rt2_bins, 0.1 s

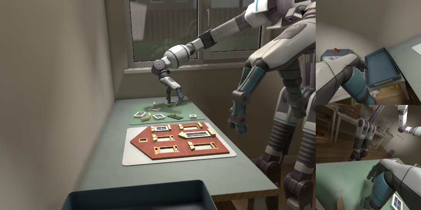R 477 -488 64, 0 1 -100, -46 89 1, 65, tips 21 15 153, 30 101 155, 6 100 155. L 673 483 287, 0 0 -100, -100 0 0, 119, tips 21 13 152, 30 -130 154, 6 -130 154. Base. Camera 977 780 418, -28 -92 -26, -95 30 -5

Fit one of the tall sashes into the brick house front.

0 123 110 128 127 128 120 116 128 128 128 128 128 128 128 128 128 128 128 128 128 128 128 0 128 128 128 128 128 128 128 128 128 128 128 128
